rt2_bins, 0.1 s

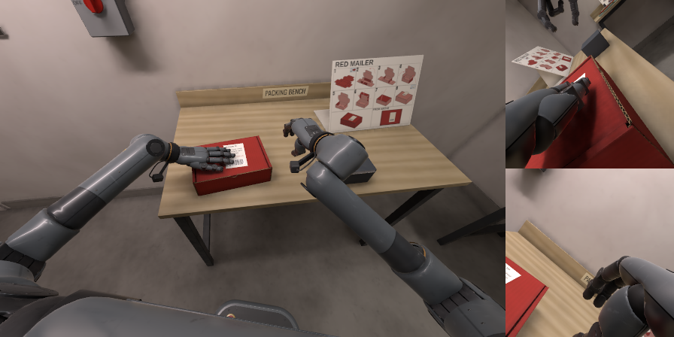R 578 -46 184, 44 17 -88, 82 33 47, 45, tips 16 16 124, 26 77 125, 6 78 125, -13 41 67. L 538 234 42, 17 -18 -97, -42 88 -23, 29, tips 58 -103 74, 33 -142 97, 6 -154 100, -22 -144 97. Base. Head 8 50. Camera 125 12 583, 64 9 -76, 14 -99 0

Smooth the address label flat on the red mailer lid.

0 128 128 128 128 128 128 136 128 128 128 128 128 128 128 128 128 128 128 128 128 128 128 128 128 128 180 128 128 128 128 128 128 128 128 128 128 128 128 128 128 128 128 128
